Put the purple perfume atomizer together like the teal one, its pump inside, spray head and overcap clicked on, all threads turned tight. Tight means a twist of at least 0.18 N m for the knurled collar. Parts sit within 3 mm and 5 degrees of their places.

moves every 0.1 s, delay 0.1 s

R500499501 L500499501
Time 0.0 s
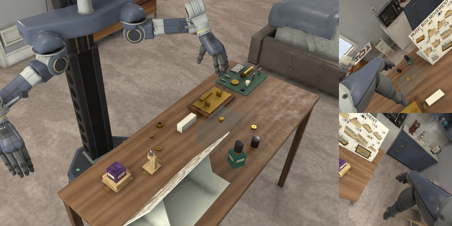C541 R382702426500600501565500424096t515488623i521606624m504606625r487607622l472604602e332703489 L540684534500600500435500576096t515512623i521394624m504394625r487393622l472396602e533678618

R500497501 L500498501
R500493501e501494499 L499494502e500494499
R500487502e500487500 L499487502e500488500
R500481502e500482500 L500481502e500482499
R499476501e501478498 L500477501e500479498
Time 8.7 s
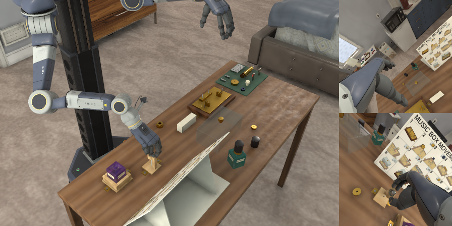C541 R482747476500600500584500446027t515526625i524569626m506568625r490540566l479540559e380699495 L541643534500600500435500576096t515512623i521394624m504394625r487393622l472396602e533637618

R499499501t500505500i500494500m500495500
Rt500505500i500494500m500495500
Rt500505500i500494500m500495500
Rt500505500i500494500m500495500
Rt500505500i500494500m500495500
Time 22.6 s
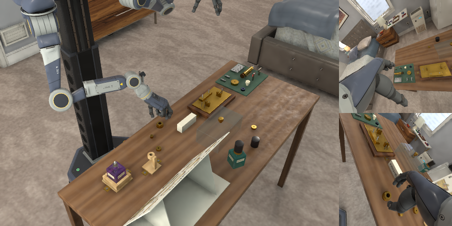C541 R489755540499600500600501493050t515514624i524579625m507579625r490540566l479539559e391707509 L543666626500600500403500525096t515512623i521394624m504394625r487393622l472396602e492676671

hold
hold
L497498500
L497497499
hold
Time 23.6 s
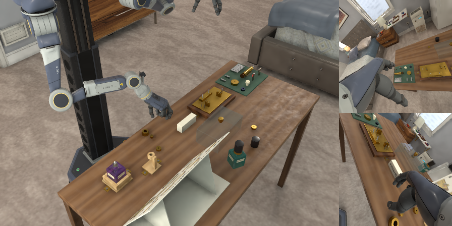C541 R489756540499600500600500493050t515514624i524579625m507579625r490540566l479539559e391707509 L543665625500600500403500525096t515512623i521394624m504394625r487393622l472396602e492676671

R494499496500494500500
R490499493500490499500
R486499490500487500500
R484499488500484500500
R483499488501483500500
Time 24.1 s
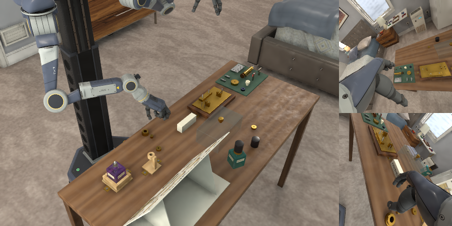C541 R485755537500600499600500507050t515514624i524579625m507579625r490540566l479539559e386706506 L543665625500600500403500525096t515512623i521394624m504394625r487393622l472396602e492676671

R483499488501484500500
R485499489500485500500
R488500491500487500500e496483480
R490500493500490500500
R493499495500494501500
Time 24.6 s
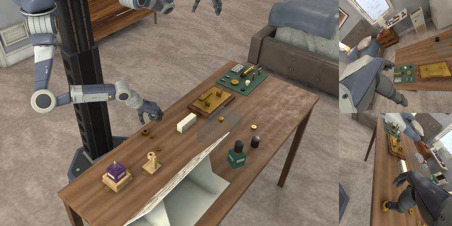C541 R477755530500600500593500538050t515514624i524579625m507579625r490540566l479539559e380697493 L543665625500600500403500525096t515512623i521394624m504394625r487393622l472396602e492676671

R495499497500496501500
hold
hold
hold
R498500499500498499500
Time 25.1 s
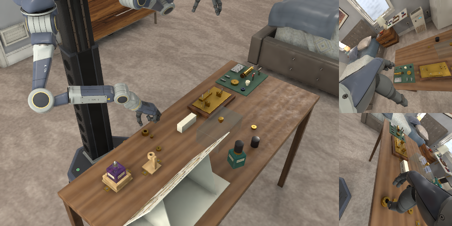C541 R476755529500600500591501542050t515514624i524579625m507579625r490540566l479539559e380695492 L543665625500600500403500525096t515512623i521394624m504394625r487393622l472396602e492676671

R497502498500495499500
R495504496500490500500
R493505496500486500500
R493505495500485500500
R493505496501485500500
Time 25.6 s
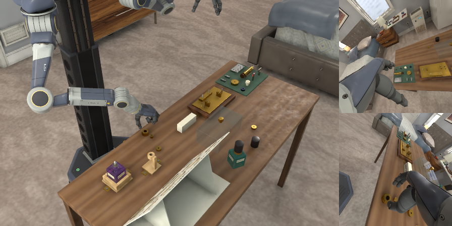C541 R473757527500600500580500559050t515514624i524579625m507579625r490540566l479539559e381691488 L543665625500600500403500525096t515512623i521394624m504394625r487393622l472396602e492676671

R494505496500486500500
R495506497500488500500
R497510498500492500500
R498514499500495500500
R498515500
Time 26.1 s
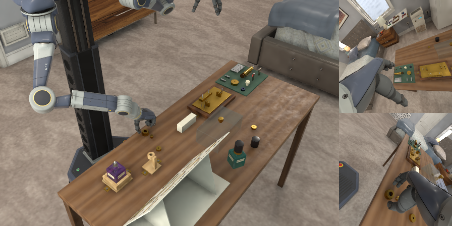C541 R472762526500600500568500573050t515514624i524579625m507579625r490540566l479539559e383691488 L543665625500600500403500525096t515512623i521394624m504394625r487393622l472396602e492676671

R498514500e503503503
R499510500
R499506500
hold
hold
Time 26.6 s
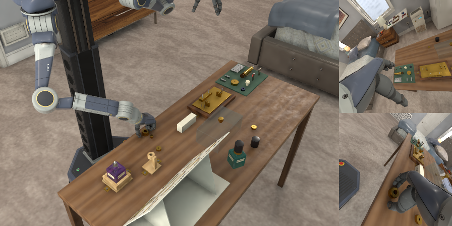C541 R472768526500600500567500574050t515514624i524579625m507579625r490540566l479539559e384693490 L543665625500600500403500525096t515512623i521394624m504394625r487393622l472396602e492676671

hold
R499500500
R499501500
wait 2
Rt500505500i500496500m500496500
R499499500t500513500i500488500m500488500
Rt500513500
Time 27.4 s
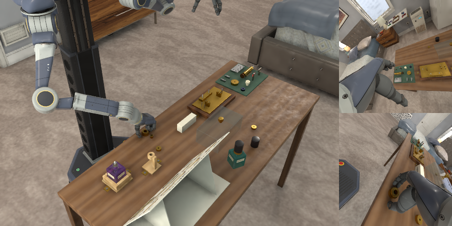C541 R472768526500600500567500574049t515515624i524578625m507579625r490540566l479539559e384693490 L543665625500600500403500525096t515512623i521394624m504394625r487393622l472396602e492676671

Rt500511500i500488500m500488500
Rt500502499i499500500m500499499
Rt501510497i499497499m499496498r500500498l500500499
Rt502519494i498494497m499493496r500500497l501500497
Rt502520494i499492497m499491496
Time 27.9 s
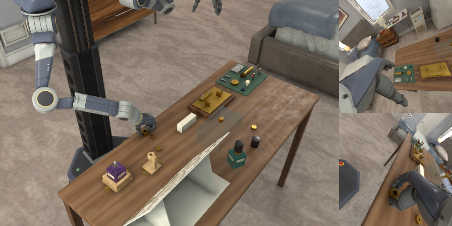C541 R472768526500600500567500574029t515525624i524569625m506569625r490540565l479539559e384693490 L543665625500600500403500525096t515512623i521394624m504394625r487393622l472396602e492676671

R499496500t501520494i499489497m500489496r500500497
R499489500t501519495r500500497l501500498
R498479496500501500500m500489497l500500498
R496469491500503500500i498491498r500500497l500500498
R492467480500505500500t501516496i498493499m500491498l500500498e485485487
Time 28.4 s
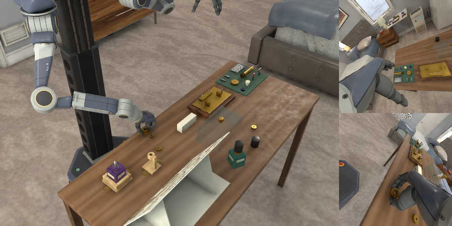C541 R471761524500600500568500573027t515526624i524567625m506569625r490540561l479539555e382690487 L543665625500600500403500525096t515512623i521394624m504394625r487393622l472396602e492676671

R487474468500505500500t500513497i499494499m500493498r500501497l500501498e479486488
R484480459500505500500t500515496i499493498m500492497l500501498e477489491
R483482456500506500500t500518496i499491498m500490497r500501498e477489494
R483482456500506500500t501519495r500501498l500501499e479489495
R483482456500506500500l500501499e481489496
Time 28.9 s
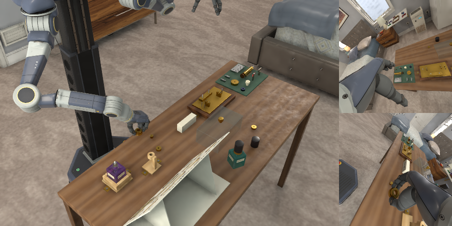C541 R464748504501600500576500565028t514525624i524567625m506569625r490541557l479540552e369683482 L543665625500600500403500525096t515512623i521394624m504394625r487393622l472396602e492676671

R483483457500506501500m500490496r499501499e484489496
R484482456500506501500r499502499l500501499e486489496
R484482456500505500500e488489496
R483482456500505500500e490489496
R483483458500506500500e492489496
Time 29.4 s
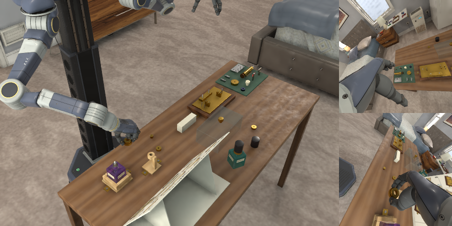C541 R456738480500600500582500557027t514526624i524567625m506569625r490543556l478542551e361677480 L543665625500600500403500525096t515512623i521394624m504394625r487393622l472396602e492676671

R485485460500506500500e495490496
R487488465500505500500e498491496
R489492472500504500500
R492496480
R495501489500501500500
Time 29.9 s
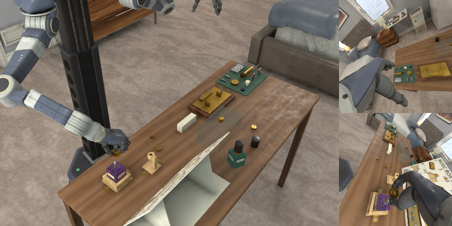C541 R449732461500600501587499549027t514526624i524567625m506569625r490543556l478542551e359674479 L543665625500600500403500525096t515512623i521394624m504394625r487393622l472396602e492676671

R497502495
R498501499499501501500
hold
hold
Rt502520494i498491497
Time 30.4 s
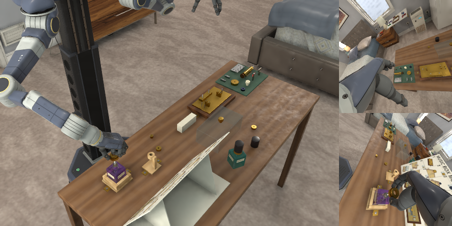C541 R448733458500600500588500548027t514526624i524567625m506569625r490543556l478542551e360674479 L543665625500600500403500525096t515512623i521394624m504394625r487393622l472396602e492676671

R499503501
R499509502
R499514502
R499516502
R499516501t502516495i499492498m500491497
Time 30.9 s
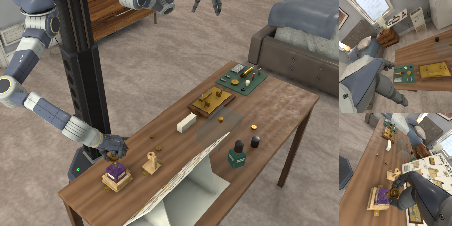C541 R448736459500600500588500548027t514526624i523567625m506569625r490543556l478542551e360676480 L543665625500600500403500525096t515512623i521394624m504394625r487393622l472396602e492676671

R499514501t502513497i500494499m500493498
R499510501500498499500e504502500
R499506500500496499500
R499503500500493500500t501514497
R500503501500488500500
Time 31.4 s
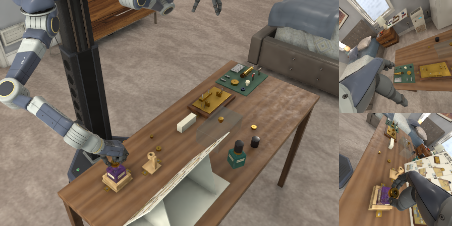C541 R448743459500600500586500550028t515525624i524568625m506569625r490543556l478542551e362678481 L543665625500600500403500525096t515512623i521394624m504394625r487393622l472396602e492676671

R500503501500485500500
R499503501500484500500
R499502500500485500500
R499502500500487500500
R499503501500489500500t500515496i498493498m500492497
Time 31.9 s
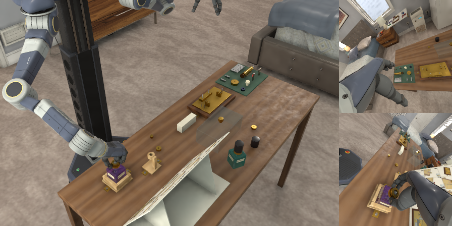C541 R448745459500600500570500571028t515525624i524568625m506569625r490543556l478542551e370677479 L543665625500600500403500525096t515512623i521394624m504394625r487393622l472396602e492676671

R500503501500490500500t500517495i498492498m500491497
R500501501500492500500
R500500501500494500500
R499500501500496500500t501515496i499494498m500492497
R499500501500497500500t500514497m500493498
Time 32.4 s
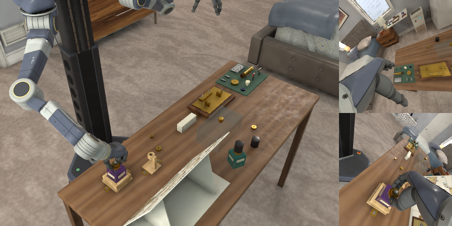C541 R448746459500600500556500583028t515525624i523567625m506569625r490543556l478542551e377676478 L543665625500600500403500525096t515512623i521394624m504394625r487393622l472396602e492676671

R499500501500498500500t500516496i499493498m500492497
Rt500514497i500495499m500493498
hold
Rt500517496i499494499
Rt501519495i499493498m499492497
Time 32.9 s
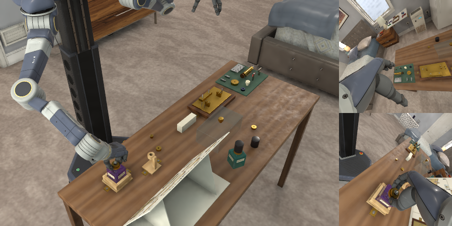C541 R448746459500600500554500584028t515525624i524567625m507568625r490543556l478542551e377676478 L543665625500600500403500525096t515512623i521394624m504394625r487393622l472396602e492676671

R499500501500512500500t501521494i499492498m499491497e487501501
R499501501500534500500
R499501500499548500500t501518495i499494498m500492497e450513514
R498501500499551500500t502518495i498493498
R498501500500549500500t502520494i498492498m500490497e461506516
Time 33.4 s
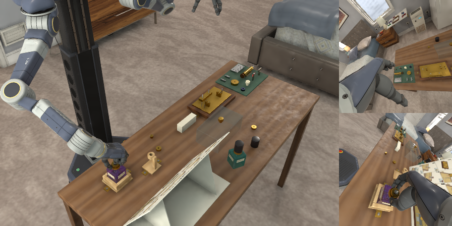C541 R448747459499600500585501553027t514525624i524567625m506568625r490543556l478542551e364679481 L543665625500600500403500525096t515512623i521394624m504394625r487393622l472396602e492676671

R499501500500544499500e472507516
R499501501500540499500t503519495e482521523
R499500500500539500500i499491498e491530528
R499500500500540500500
R499501500499540501500
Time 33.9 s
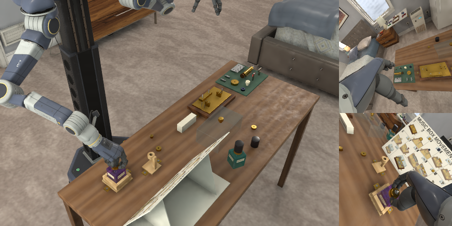C541 R448747459500600501596500474027t513526624i524567625m506569625r490543556l478542551e350688492 L543665625500600500403500525096t515512623i521394624m504394625r487393622l472396602e492676671

R499500500499543501500
R499500500500549501500
R498500499500553500500t504519495e537528521
R498500500499555501500
R498500500500555502500e547505495
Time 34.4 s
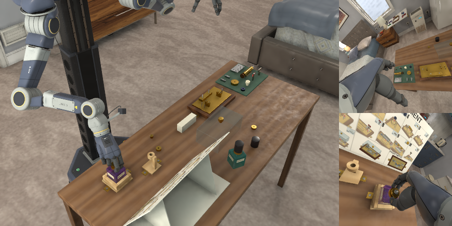C541 R448747459501600501542500409027t513526624i524567625m506569625r490543556l478542551e361705506 L543665625500600500403500525096t515512623i521394624m504394625r487393622l472396602e492676671

R498501500500555501500
R498501500500556501500e552491486
R497500501500556501500
R498500501500555501500
R498500501501554501500t502519495e548481492
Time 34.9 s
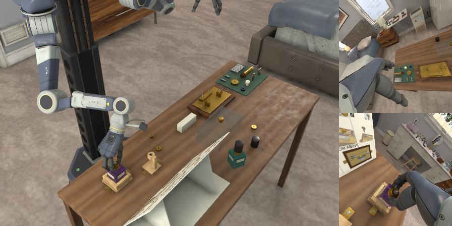C541 R448747459501600500434500425027t515526624i524567625m506568625r490543556l478542551e394702501 L543665625500600500403500525096t515512623i521394624m504394625r487393622l472396602e492676671

R498500502501548500500t501509498i499496499m500495499
R499500502500537499500t500499500i500501500m500501500e525478486
R499500502500531500500t500498500i500501500m500502500e515473479
R498500500500528500500t499497500i500502500m500503500e513476483
R499499499500518499500t499496500i500503500m500504500
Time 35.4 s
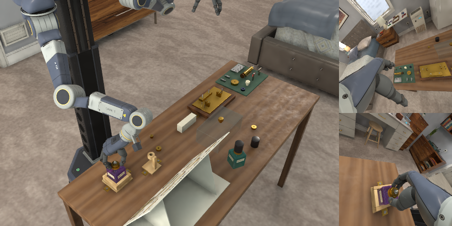C541 R448747459499600500400499493031t516523624i525570625m506570625r490543556l478542551e407689494 L543665625500600500403500525096t515512623i521394624m504394625r487393622l472396602e492676671

Ri500503500
R498499499
R498498499500497500500i499501500r500498504l500498503
R498498499500479500500i499501500r500499504l500499503
R498499499500458500500r500498507l501498506e472511497
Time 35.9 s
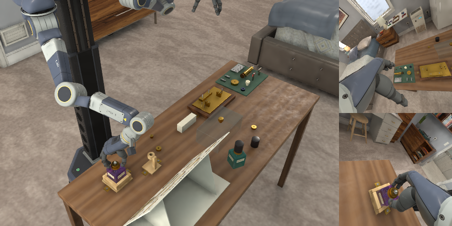C541 R448746459500600500400500498038t515520624i524573625m506574625r490542557l478541552e406690494 L543665625500600500403500525096t515512623i521394624m504394625r487393622l472396602e492676671

R499500500500447500500l501500504
R499500501500445500500r500500504e457510495
R498500501500446500500r500500502l500500502
R498500501500446500500r500500502e450503496
R499500500500446500500
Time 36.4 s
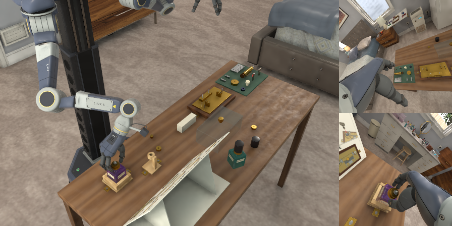C541 R448746459500600500439500421038t515520624i524574625m506574625r490541564l478540557e387695492 L543665625500600500403500525096t515512623i521394624m504394625r487393622l472396602e492676671

R499500500500446500500r500500502l500500501e447492495
R499499501500445500500
R499499500500445500500e451476492
R499499500500446499500l501499501e459465487
R498500500501447499500
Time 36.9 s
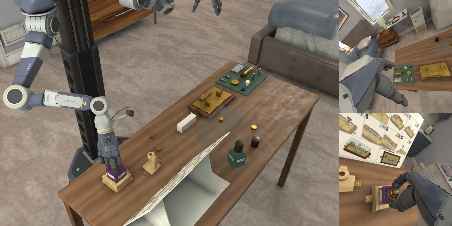C541 R448747459499600500539500408038t515520624i524574625m506574625r490541566l478540559e359688489 L543665625500600500403500525096t515512623i521394624m504394625r487393622l472396602e492676671

R498499499501458499500e485455479
R499498497500471499500
R500498498500477499500
R500498499500478499500
R499498499500478500500
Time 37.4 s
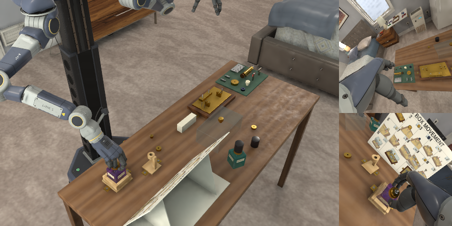C541 R448747459500600500590501457038t515520624i524574625m506574625r490541566l479539560e351667479 L543665625500600500403500525096t515512623i521394624m504394625r487393622l472396602e492676671

R499498498500479500500
R500499498500479500500
R500499500500478499500e497527509
R499499501500478499500e499533511
R499500501500476500500e506531510
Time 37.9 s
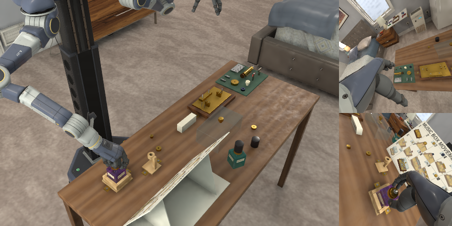C541 R448746458500600500600500497038t515520624i524574625m506574625r490541566l479539560e354664477 L543665625500600500403500525096t515512623i521394624m504394625r487393622l472396602e492676671

R499500500500466501500e520531507
R499500501500456500500
R500500502500449500500
R500499501500448500500t500502500i500497500m500497500
R500499500500464500500t500511500i500489500m500489500
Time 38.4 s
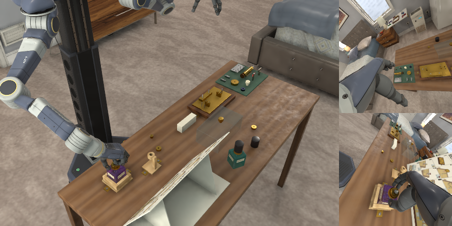C541 R448747459500600500578500563038t515520624i524574625m506574625r490541566l479539560e367675478 L543665625500600500403500525096t515512623i521394624m504394625r487393622l472396602e492676671

R500500500499485500500t500504500i500498500m500498500
R498501501t501511498i499496499m500496498r500500498l500500498
Rt501518495i499494498m500495497r500500497
Rt501521494i499491498m500492497l501500497
Rt502521494i499489497m500490497r500500497l501501497
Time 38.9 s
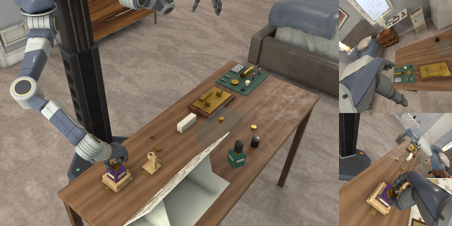C541 R448747459501600500554500584028t515525624i523569625m506569625r490541565l479539558e377674477 L543665625500600500403500525096t515512623i521394624m504394625r487393622l472396602e492676671

R500500501500502500500r500500497
R499500501500519500500l501501498e480502502
R499500501500540500500r500500497l500500498
R498500500500550500500e450509512
R498500500500550500500r500501497l500500498
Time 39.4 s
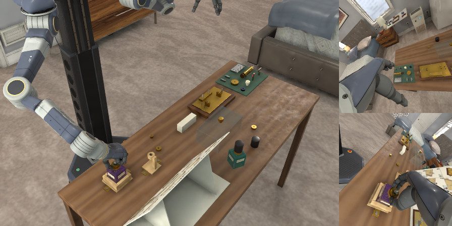C541 R448747459499600500582501557027t515526624i524568625m506568625r490541560l479540554e362676480 L543665625500600500403500525096t515512623i521394624m504394625r487393622l472396602e492676671

R499500500500545500500e466498510
R500500500500539499500
R499500501500535499500r500501498l500501499e483502508
R499500502500534500500e488520517
R500500501500534500500e495530522
